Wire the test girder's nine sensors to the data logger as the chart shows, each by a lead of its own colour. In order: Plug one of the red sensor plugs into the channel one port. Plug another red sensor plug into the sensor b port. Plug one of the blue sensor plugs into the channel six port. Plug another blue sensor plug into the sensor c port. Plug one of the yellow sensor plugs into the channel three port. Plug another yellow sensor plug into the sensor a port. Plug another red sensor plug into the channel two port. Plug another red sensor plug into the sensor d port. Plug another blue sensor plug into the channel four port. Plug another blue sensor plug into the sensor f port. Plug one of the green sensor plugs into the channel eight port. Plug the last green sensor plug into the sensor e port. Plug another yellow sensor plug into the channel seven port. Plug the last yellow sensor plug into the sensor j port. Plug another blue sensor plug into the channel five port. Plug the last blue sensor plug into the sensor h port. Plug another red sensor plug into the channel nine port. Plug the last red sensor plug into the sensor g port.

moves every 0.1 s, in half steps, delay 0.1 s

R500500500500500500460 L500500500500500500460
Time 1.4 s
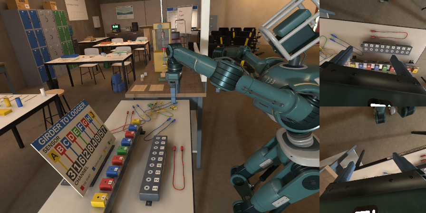C525 R587607538499600500475500403110e641566589 L516589466500600500475500403110e553546402

R503502510500506500460 L499506498499494498460
R508504523499514498460 L501516496498482492460
R515510548499526496460 L502532493498464484460
R523514575498542494460 L502548491500446477460
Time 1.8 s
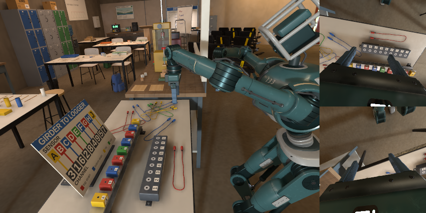C525 R588608541500600500468500405084e644567589 L516592466504600499485500401088e552547402

R527516590498552492460 L501560489503434472460
R530518593496554493460 L501564487506430469460
R528518592496552493467 L501564487510430468460
R526516586496550493500 L501562487513430472467e493538446
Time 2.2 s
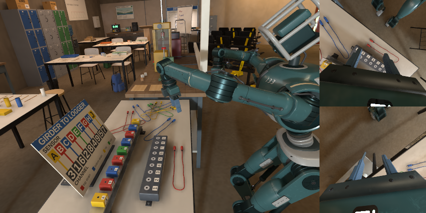C525 R594612561504600495434499425048e658575590 L516605463524597509535500406058e549555400

R520510565496538495500 L500562485516428475500e499538430
R512506536499520498500 L498562486520428476500e505542420
R504502513502508499500 L498562486525430478500
L496562485527430484500
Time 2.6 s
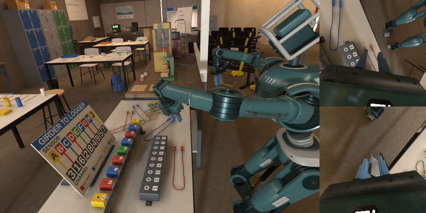C525 R597614573505599492418500442028e666579589 L516619460530588538579500438029e548564385

R500500500 L496562485528428488500
L498562484531428491500
L496570487532430495500e542538420
L495582489529434498500e533534445
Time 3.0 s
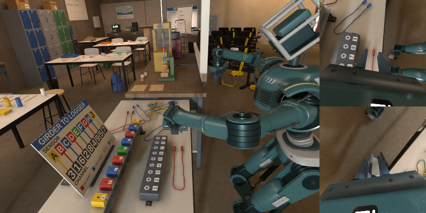C525 R597614573506600492418500443028e666579589 L516633457507574567599500489029e555574365

L496584495523450500500e519534470
L496576501513474503500
L497556503505490503500
L497530505
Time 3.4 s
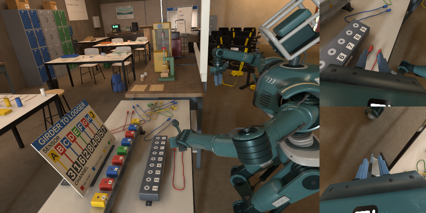C525 R597614573506600492418500443028e666579589 L515651456486564575598500519029e559582357

L499510502
hold
hold
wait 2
L498506509
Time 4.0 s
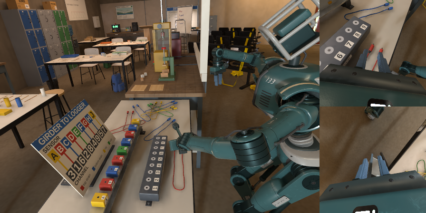C525 R597614573506600492418500443028e666579589 L515653456485564575598500520029e558584358

L495514518500498500500
L490526532500496500500
L486536541500494500500
L490540540
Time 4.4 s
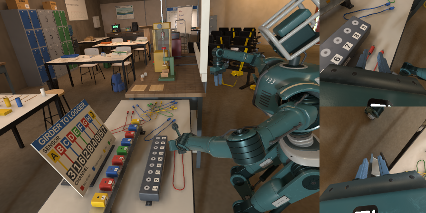C525 R597614573506600492418500443028e666579589 L514656460484564575598500521029e556585362

L493538529500498500500
L494528516500498500500
L498518507
L501510502
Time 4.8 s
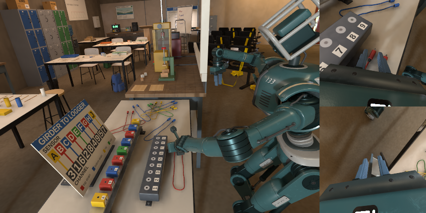C525 R597614573506600492418500443028e666579589 L512664467482564575597500523029e552590370

L498506501
hold
hold
L499504498500500500471
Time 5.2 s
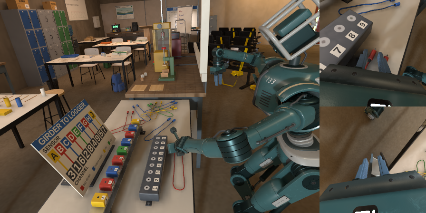C525 R597614573506600492418500443028e666579589 L512665467482564575597500523029e552591370

hold
L500504500
hold
hold
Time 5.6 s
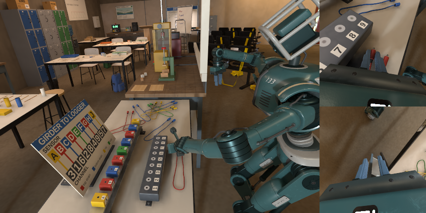C525 R597614573506600492418500443028e666579589 L512665467482564575597500523013e552591370

hold
L502494499
L501474496
L499440488496504499500
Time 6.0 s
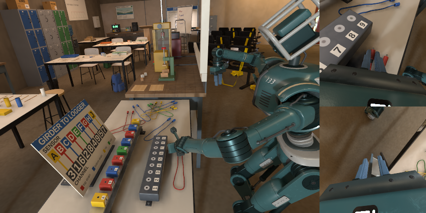C525 R597614573506600492418500443028e666579589 L512664467482564575597500523012e552591370

R500500500 L500406477489512499500
L498402463479526498500
L494422448464544498500e502448499
L491446436452556499500e489450528
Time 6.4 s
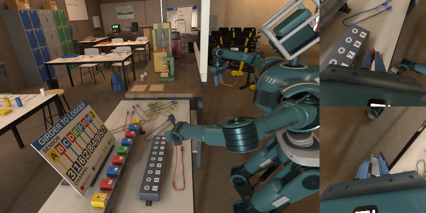C525 R597614573506600492418500443028e666579589 L512646460493573568600501509012e554578366

L489462437449562504500e483454544
L488472435449564510500
L488476433449566518500
L488476433451564524500
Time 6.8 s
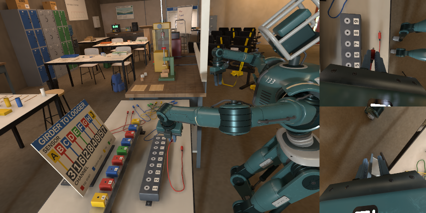C525 R597614573506600492418500443028e666579589 L509638446513593534593501463012e551568373

L485476431454564529500
L483478430460564534500
L478480427463564537500e521460480
L470486421468562542500e526474460
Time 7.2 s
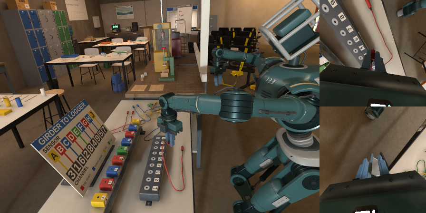C525 R597614573506600492418500443028e666579589 L506633431497600499564501423012e552560376

L460494416474560542500e531504433
L448502411483556542500e537530417
L439510407487554543500e547546408
L433518409491552544500
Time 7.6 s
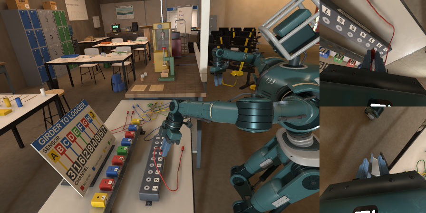C525 R597614573506600492418500443028e666579589 L496632412462592491524501403012e559560362

L430528412497550542500e557564420
L438542428499540534500
L454556455501522520500
L472550483501510510500
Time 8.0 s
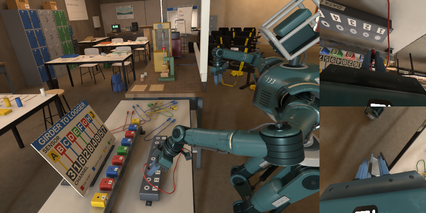C525 R597614573506600492418500443028e666579589 L482640395438579506491500400013e570572346

L487530497
L496512501
L498504501
hold
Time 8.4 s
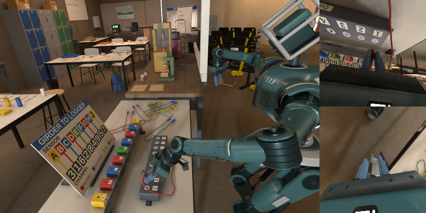C525 R597614573506600492418500443028e666579589 L480646393436577508488500401013e569575346

hold
hold
hold
L499518498
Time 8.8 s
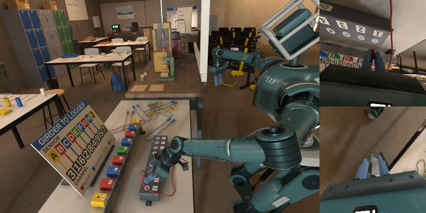C525 R597614573506600492418500443028e666579589 L480646393436577508488500401013e569575346

L501532498
L501528498
L500514500
L500512500
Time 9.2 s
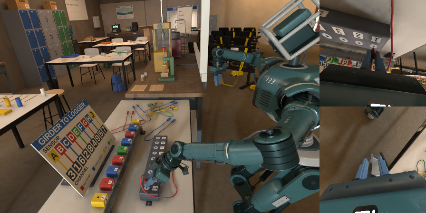C525 R597614573506600492418500443028e666579589 L480651393436577507488500401013e568577347

L500516500
L502522499
L502530501500500500500
L504534499
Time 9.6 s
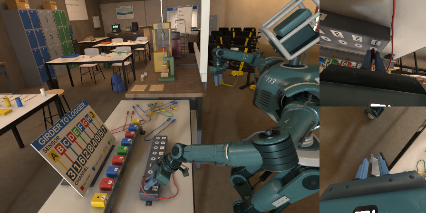C525 R597614573505600492418500442028e666579589 L480653393435576508488500401013e568578347

L504534499
L504528499
hold
hold
L502518499
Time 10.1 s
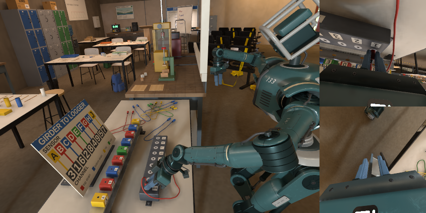C525 R598614573505600492418500443028e666579589 L480654393434575508488500401013e567579347

L500508500
L500502500
L500498500
hold
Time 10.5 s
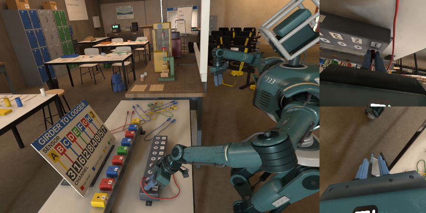C525 R597614573506600492418500443028e666579589 L480654393436576508488500401013e567579347

L500496500
hold
hold
L500496500500500500516
hold
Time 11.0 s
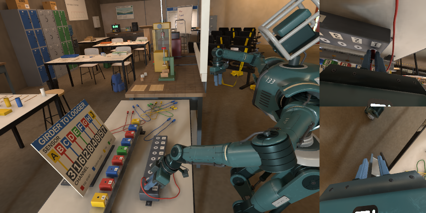C525 R597614573506600492418500443028e666579589 L480654393436577508488500401013e567578348

hold
L502502499
hold
hold
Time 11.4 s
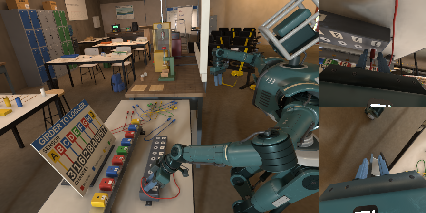C525 R597614573506600492418500443028e666579589 L480653393436577508488500401029e567578347

L506492498
L514476498
L526448497
L538416494
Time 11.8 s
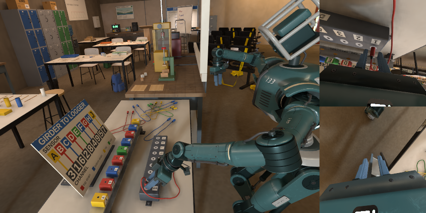C525 R597614573506600492418500443028e666579589 L482650393436577508488500401029e569577346

L538398502501494496500e536472473
L531398516498486486500e506460500
L530428535498472471500
L536474556502458454500
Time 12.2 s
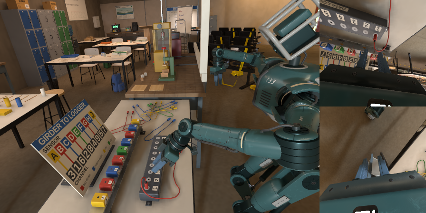C525 R597614573506600492418500443028e666579589 L490629395441581503496500400029e575571341

L540506568506448446500
L541520572512446445500
L541522572516446446500
L541522572521446449500
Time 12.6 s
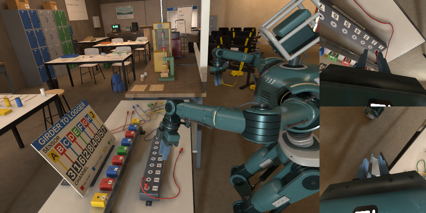C525 R597614573506600492418500443028e666579589 L498630409479597493534501406029e562564357

L541522572528446453500
L540520570533446455500e480522526
L538520568536448459500e492524508
L536520571542448464500
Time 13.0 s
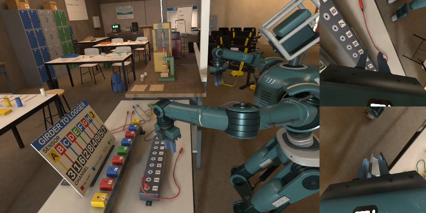C525 R597614573506600492418500443028e666579589 L506634423510599510566500425029e554568367

L536520569545446469500
L535520567548446472500
L536528569550448478500
L534540570552450484500
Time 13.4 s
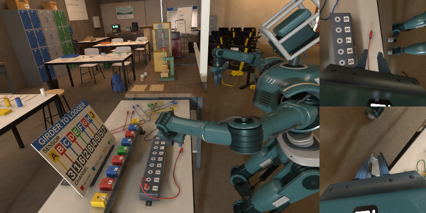C525 R597614573506600492418500443028e666579589 L515639440522582553593500462029e556576363

L528550555541460491500
L515560533524476497500
L507554519513490501500
L502532508504496501500
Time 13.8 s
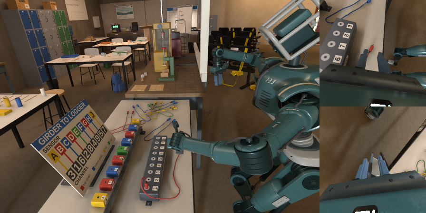C525 R597614573506600492418500443028e666579589 L520651451511565575599500486029e560588356

L501512502
hold
hold
hold
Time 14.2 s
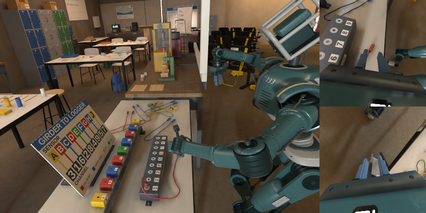C525 R597614573506600492418500443028e666579589 L520653451509564576599500488029e560591357

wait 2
L500506508e491496511
L501514520
L503526534500498500500
L504536543
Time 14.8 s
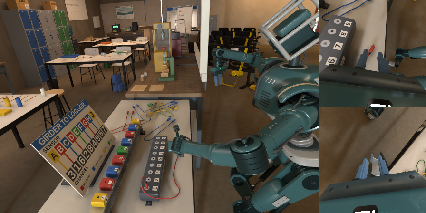C525 R597614573506600492418500443028e666579589 L520655454509564576599500488029e559591359

L503540541500498500500
L500538531
L503530518
L500520508
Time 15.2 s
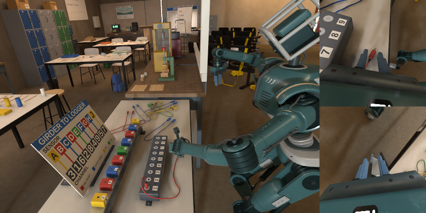C525 R597614573506600492418500443028e666579589 L521664462509564576599500489029e556595365

L501510502
L500506500
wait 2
L500506500498500501471
hold
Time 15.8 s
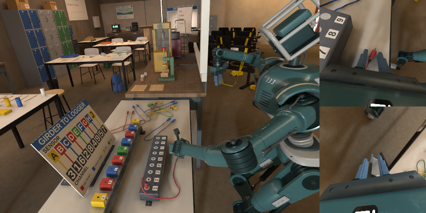C525 R597614573506600492418500443028e666579589 L521665463509564576599500489029e555597366

hold
hold
hold
L498506501500498500500
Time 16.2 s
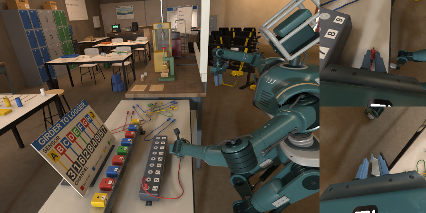C525 R597614573506600492418500443028e666579589 L521665463509564576599500489013e555597366

L497496497
L497478490
L494446479498502501500
L487414462494506502500
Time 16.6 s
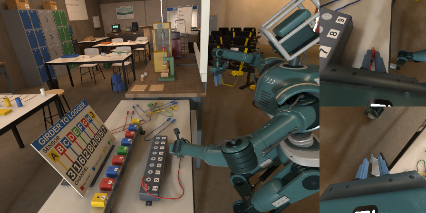C525 R597614573506600492418500443028e666579589 L521663462508564576599500490013e556596365

L472404450486514502500
L454414440474524503500e488432510
L436432435463532508500
L425446432458536514500
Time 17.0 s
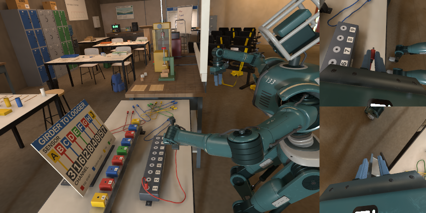C525 R597614573506600492418500443028e666579589 L515645451514572568598500480013e556583362

L419458431455538517500
L417462432453540519500
L417462432456540522500
L419462431458540528500
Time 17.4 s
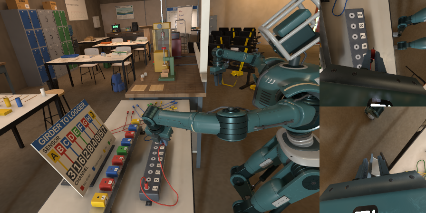C525 R597614573506600492418500443028e666579589 L497634436519591536588500453013e549573377

L418462429461542532500
L416462430463542533500
L414462430465540537500
L414462428467540538500
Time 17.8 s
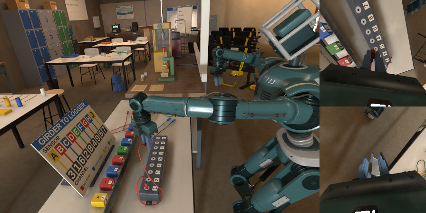C525 R597614573506600492418500443028e666579589 L479626421504600504569501428013e547568390

L414460428472540541500
L412460429475540544500
L412462429477542546500
L412468429482542547500e511494456
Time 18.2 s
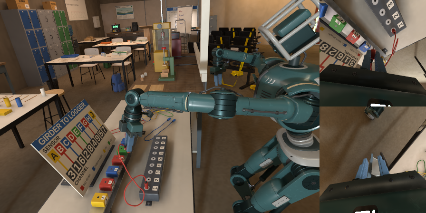C525 R597614573506600492418500443028e666579589 L463618407476596488548501412013e547565389

L418500436487538543500
L432550448491532536500
L453580465495522526500
L479582485497510513500
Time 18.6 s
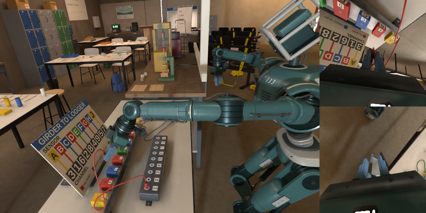C525 R597614573506600492418500443028e666579589 L444618391442580489518500402013e549568381

L495564497
L500536500
L500514500
hold
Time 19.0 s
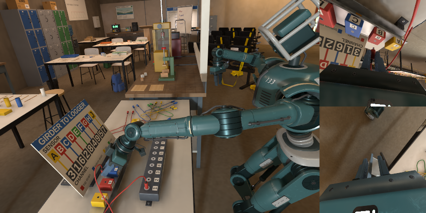C525 R597614573506600492418500443028e666579589 L441631389437577491514500401013e548575379

hold
hold
hold
hold
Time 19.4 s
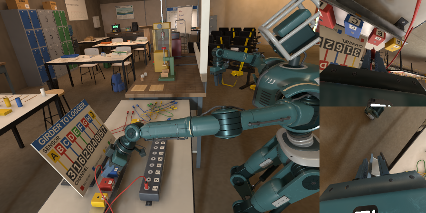C525 R597614573506600492418500443028e666579589 L441632389437577491514500401013e548576380

hold
hold
L500516500
L501528498
L499524498
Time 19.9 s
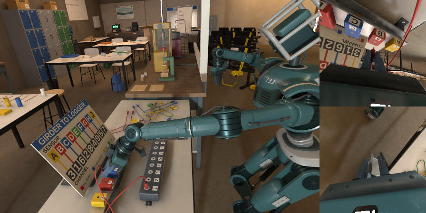C525 R597614573506600492418500443028e666579589 L441633389437577491514500401013e548576380

L499512498
L500512500
L502516499
L502524501
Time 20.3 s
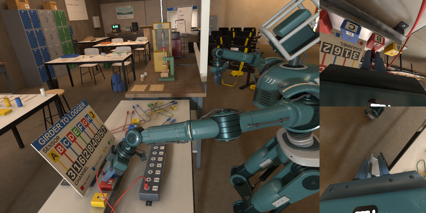C525 R597614573506600492418500443028e666579589 L441637389436577491514500401013e548579380

L504534501
L504538501
L506542500
L506534500
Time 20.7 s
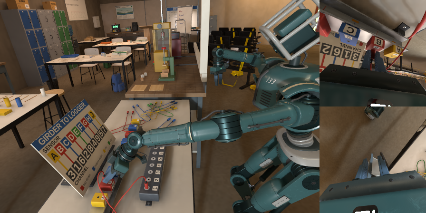C525 R598614573505600492418500443028e666579589 L441639389435575491514500401013e548580380

L506534500500500494500
hold
hold
L504522501
